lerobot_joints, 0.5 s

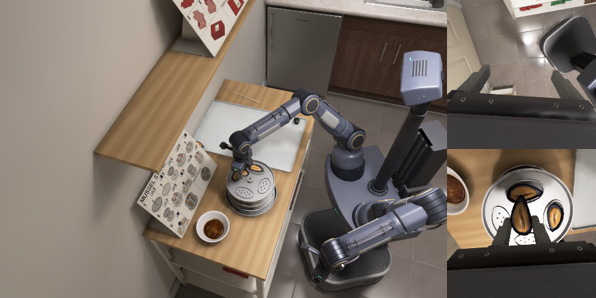R joints -16 42 2 60 -21 84 58, 572 -118 204, 0 0 -100, -60 -80 0, 36. L joints -6 2 -21 106 -16 65 -54, 377 344 181, 6 -6 -100, -70 -71 0, 110. Torso joints 513. Base. Camera 664 682 1503, -2 -59 -81, -98 16 -10
{"right_j1.pos": -15.6, "right_j2.pos": 42.4, "right_j3.pos": 2.5, "right_j4.pos": 60.2, "right_j5.pos": -20.9, "right_j6.pos": 84.0, "right_j7.pos": 57.8, "right_grip.pos": 33, "left_j1.pos": -6.2, "left_j2.pos": 2.4, "left_j3.pos": -21.3, "left_j4.pos": 105.8, "left_j5.pos": -15.6, "left_j6.pos": 64.7, "left_j7.pos": -54.3, "left_grip.pos": 100, "t1.pos": 512.6, "forward.pos": 0.0, "left.pos": 0.0, "turn_left.pos": 0.0}

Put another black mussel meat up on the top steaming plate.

{"right_j1.pos": -20.2, "right_j2.pos": 48.7, "right_j3.pos": 2.7, "right_j4.pos": 60.7, "right_j5.pos": -20.8, "right_j6.pos": 79.1, "right_j7.pos": 63.0, "right_grip.pos": 29, "left_j1.pos": -6.2, "left_j2.pos": 2.4, "left_j3.pos": -21.3, "left_j4.pos": 105.8, "left_j5.pos": -15.6, "left_j6.pos": 64.7, "left_j7.pos": -54.4, "left_grip.pos": 100, "t1.pos": 512.6, "forward.pos": -0.1, "left.pos": 0.1, "turn_left.pos": 0.0}
